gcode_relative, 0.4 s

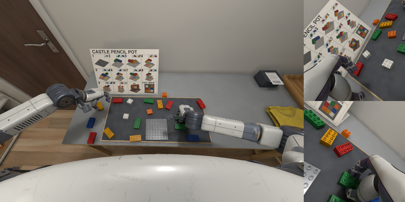R 418 -182 31, 0 0 -100, 100 -8 0, 28, tips 15 24 124, 24 66 125, 6 67 125, -10 40 66, -22 39 59. L 450 260 141, -1 0 -100, -82 57 0, 53, tips 15 -13 125, 23 -81 125, 6 -81 125, -10 -40 66, -21 -39 60. Base. Head -1 58. Camera 119 -1 696, 53 -1 -85, -2 -100 0

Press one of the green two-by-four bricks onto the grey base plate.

T1 G91 G1 X-10.9 Y17.3 Z29.3 A0.0 B0.0 C0.0 S11.2
T1 M100 (thumb) 1.2 11.6 -4.5
T1 M100 (index) -0.3 -6.3 -1.6
T1 M100 (middle) 0.2 -6.3 -2.5
T1 M100 (ring) 0.0 0.0 -2.3
T1 M100 (little) 1.1 1.0 -2.8
T2 G91 G1 X0.0 Y0.0 Z0.0 A0.0 B0.0 C0.0 S53.2
